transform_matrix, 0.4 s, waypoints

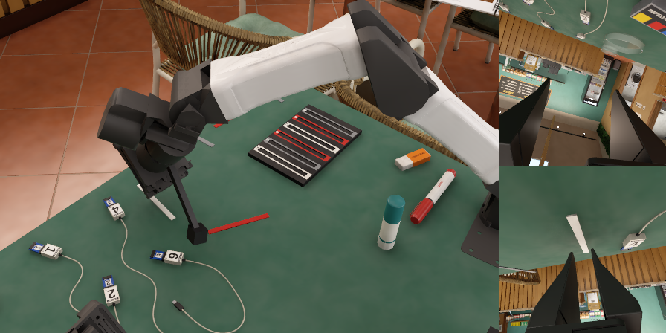R 539 -27 24, 61 -18 -77, 26 97 -2, 21. L 354 303 129, 89 -16 -43, 11 98 -14, 75. Camera 53 431 701, 40 -60 -69, -83 -55 0
right matrix: -0.746 0.261 0.612 0.539 0.190 0.965 -0.180 -0.027 -0.638 -0.018 -0.770 0.024; gripper: 0.021
left matrix: -0.447 0.108 0.888 0.354 -0.076 0.984 -0.158 0.303 -0.891 -0.138 -0.432 0.129; gripper: 0.075

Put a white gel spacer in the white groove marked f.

right matrix: -0.738 0.272 0.618 0.545 0.209 0.962 -0.175 -0.028 -0.642 0.000 -0.767 0.014
left matrix: -0.447 0.109 0.888 0.354 -0.076 0.984 -0.158 0.303 -0.891 -0.138 -0.432 0.129
